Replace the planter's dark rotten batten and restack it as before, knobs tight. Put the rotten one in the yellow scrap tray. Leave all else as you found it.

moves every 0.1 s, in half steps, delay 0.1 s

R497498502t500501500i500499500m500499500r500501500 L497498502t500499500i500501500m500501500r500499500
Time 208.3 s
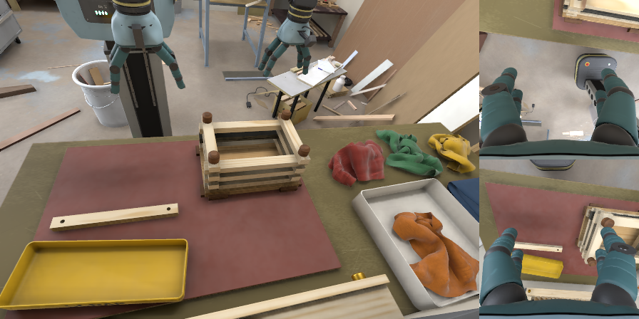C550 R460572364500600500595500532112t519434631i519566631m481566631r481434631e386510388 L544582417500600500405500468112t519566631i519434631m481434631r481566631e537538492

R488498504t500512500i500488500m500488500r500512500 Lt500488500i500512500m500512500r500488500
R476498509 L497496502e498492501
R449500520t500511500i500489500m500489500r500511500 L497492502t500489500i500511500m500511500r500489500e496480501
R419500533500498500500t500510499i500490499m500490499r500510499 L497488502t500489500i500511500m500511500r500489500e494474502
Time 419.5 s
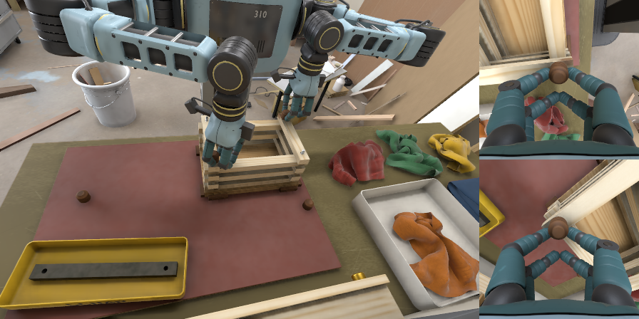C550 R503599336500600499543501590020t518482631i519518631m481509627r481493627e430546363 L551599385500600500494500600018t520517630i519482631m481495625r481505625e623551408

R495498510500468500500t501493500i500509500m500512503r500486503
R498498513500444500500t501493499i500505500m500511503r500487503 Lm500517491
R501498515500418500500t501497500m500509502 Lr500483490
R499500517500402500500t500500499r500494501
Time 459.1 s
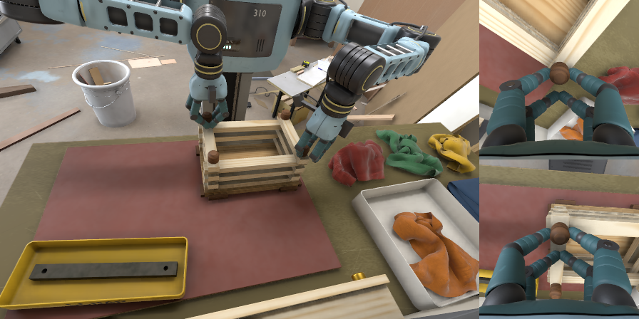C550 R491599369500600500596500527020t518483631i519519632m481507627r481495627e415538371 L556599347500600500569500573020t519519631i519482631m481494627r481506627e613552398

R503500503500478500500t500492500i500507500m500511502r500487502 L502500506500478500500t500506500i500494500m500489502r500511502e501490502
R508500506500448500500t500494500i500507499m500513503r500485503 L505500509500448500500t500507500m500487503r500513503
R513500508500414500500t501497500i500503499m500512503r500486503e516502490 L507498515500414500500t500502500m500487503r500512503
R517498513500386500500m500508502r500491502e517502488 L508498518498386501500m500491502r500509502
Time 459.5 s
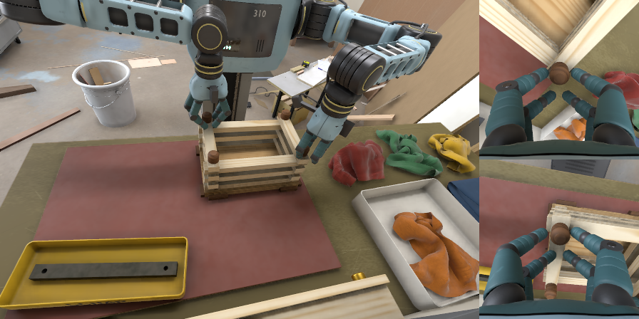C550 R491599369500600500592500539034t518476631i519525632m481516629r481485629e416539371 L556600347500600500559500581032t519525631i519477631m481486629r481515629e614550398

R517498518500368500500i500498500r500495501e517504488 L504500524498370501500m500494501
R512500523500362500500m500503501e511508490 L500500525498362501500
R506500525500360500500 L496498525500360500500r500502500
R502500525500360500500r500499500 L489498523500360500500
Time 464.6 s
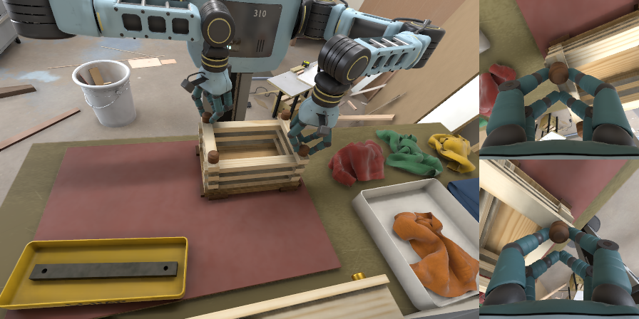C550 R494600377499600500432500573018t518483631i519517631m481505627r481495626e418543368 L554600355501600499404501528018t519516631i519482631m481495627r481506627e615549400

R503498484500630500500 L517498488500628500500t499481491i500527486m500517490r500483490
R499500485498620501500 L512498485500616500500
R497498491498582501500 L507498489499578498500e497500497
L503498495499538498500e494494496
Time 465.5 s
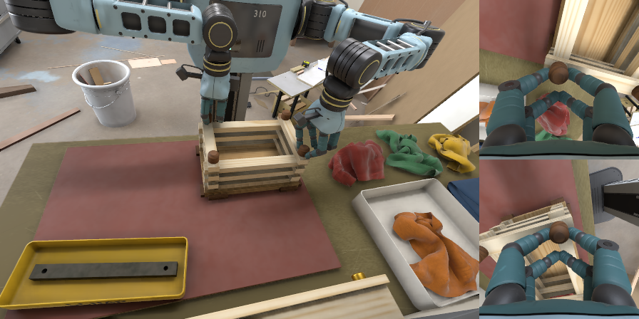C550 R495600373500600500509500600018t518483631i519517631m481505627r481495626e419541368 L557600352500600500457501590018t519516630i519482630m481495627r481505627e616550401

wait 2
R499500503500500500500
hold
Lr500482488
Rm500483490r500516490 Lm500518488r500483488
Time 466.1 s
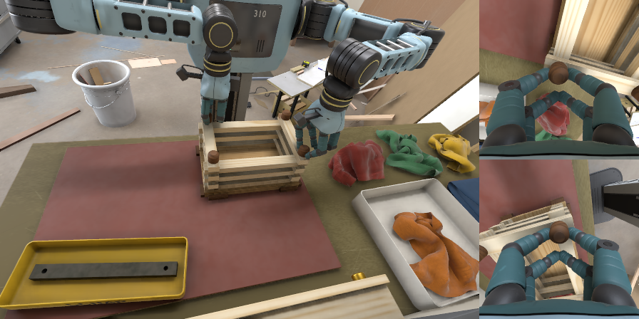C550 R495600373500600500508500600018t518483631i519517631m481505627r481495626e419541368 L557600352500600499456501590018t519516630i519482631m481495627r481505627e616550401

Rt501520491i500471486m500486491r500514491 Lt500481492i500528487m500516490r500484490
R497498503500502500500t500509497i500486495m500495496r500505496 Lt500491497i500513495m500506496r500494496
R495498504500504500500t500499500i500501500m500503500r500497500 Lt500501500i500499500m500497500r500503500
Rt500497500i500503500m500505500r500494500 Lt500503500i500497500m500494501r500506501
Rt500496500i500505500m500507501r500493501 Lt500504500i500496500m500493501r500507501
Rt501488500i500513500m500518503r500482503 Lt499513500i500487500m500481503r500519503
Rt501477499i500519500m500527504r500473504 Lt499522500i500479500m500473503r500527503
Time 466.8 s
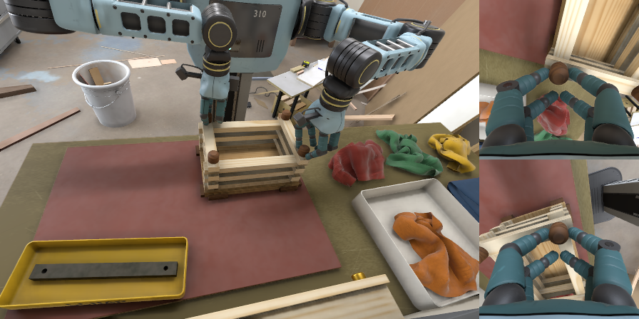C550 R495600373500600500509500600024t518480631i519520631m481510627r481490626e419541368 L557600352500600499456501590024t519519631i519479631m481490628r481510628e616550401

Rt501484500i500515500m500524504r500475504 Lt499516500i500485500m500475503r500524503
Rm500517502 Lr500517501
hold
Rt500501500r500496500
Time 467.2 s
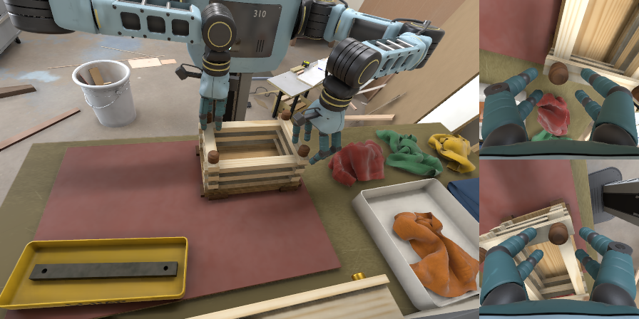C550 R495600373500600500510500600059t519461631i519536631m481535631r481465631e419541368 L557600352500600499457501590059t518538631i519463631m481465631r481535631e616550401

hold
R499498503 L501498502
R498490501500498500500r500500501 L504490507500494500500r500499500
R494480500500496500500r500501500 L512478517500484500500
R482460491500484500500 L529458535500464500500
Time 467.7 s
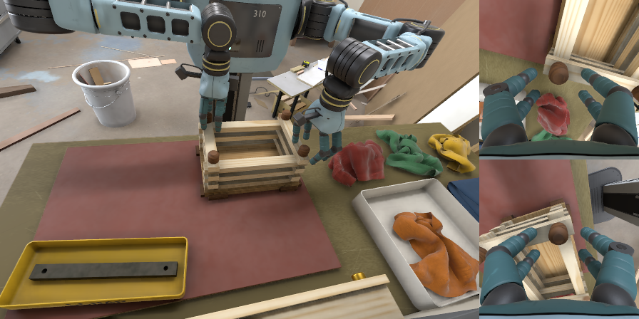C550 R495599373500600500509500600059t519462631i519537631m481538631r481461631e419541369 L557599352500600499456501590059t518538631i519462631m481462631r481539631e616549401

R465438482500470500500 L547436552500444500500
R442422467500450500500 L566422571500422500500
R421416453500432500500r500499500 L579414583500404500500
R402426442498418501500 L580426587500400500500
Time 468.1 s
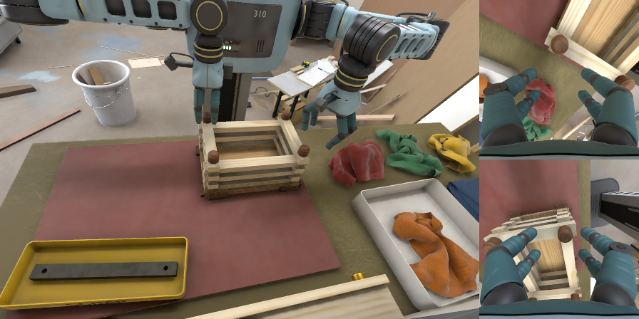C550 R489590370500600500493500600059t519462631i519537631m481538631r481463631e413539372 L564590360500600499431501573060t518538631i519462631m481462631r481538631e622546409

R394442437499410503500 L574444581503408501500
R397464440499412503500 L557466563503428501500
R407484445501422502500 L542484543504448499500
R426494457499440503500 L523494524504470499500
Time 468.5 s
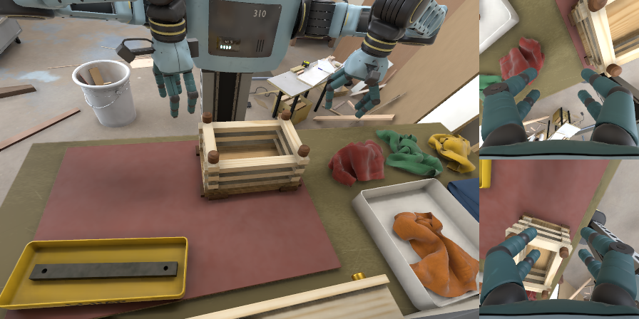C550 R472579359501600500445500583059t519462631i519537631m481538631r481462631e401543382 L577579374500600498403500525060t518538631i519462631m481462631r481538631e631545425

R448500471499458503500 L510500511
R471500484499476503500
hold
hold
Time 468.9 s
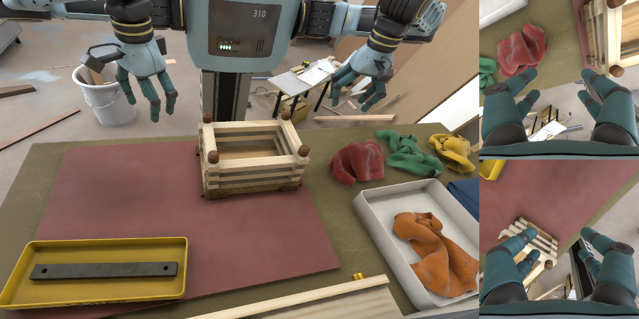C550 R462578353500600500422500563059t519462631i519537631m481538631r481462631e397546386 L580578377500600500401500512060t518538631i519462631m481462631r481538631e632546429

hold
hold
hold
hold
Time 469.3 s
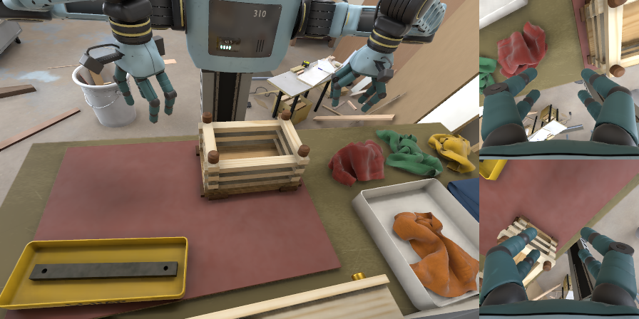C550 R462578352500600500422500562059t519462631i519537631m481538631r481462631e397546386 L581578377500600500401500513060t518538631i519462631m481462631r481538631e632546428

hold
hold
hold
hold
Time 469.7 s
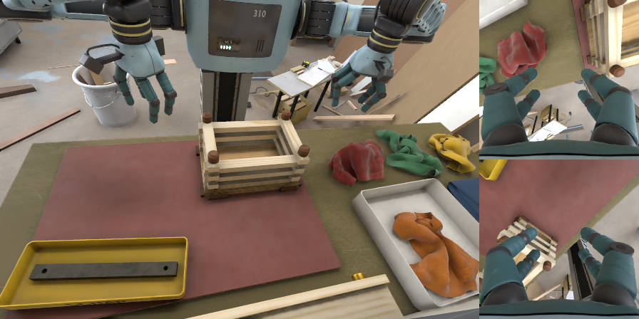C550 R461578352500600500422500562059t519462631i519537631m481538631r481462631e397546386 L581578377500600500401500513060t518538631i519462631m481462631r481538631e632546428

hold
hold
hold
hold
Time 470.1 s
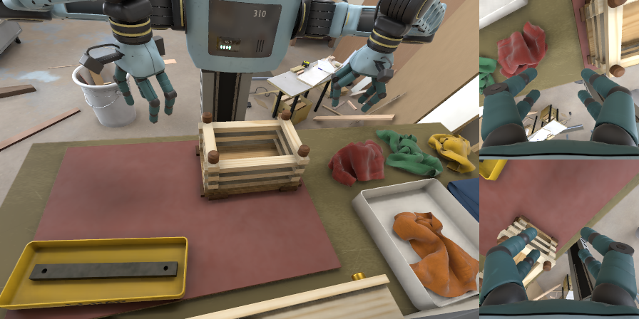C550 R462578352500600500422500562059t519462631i519537631m481538631r481462631e397546386 L581578377500600500401500513060t518538631i519462631m481462631r481538631e632546428

done
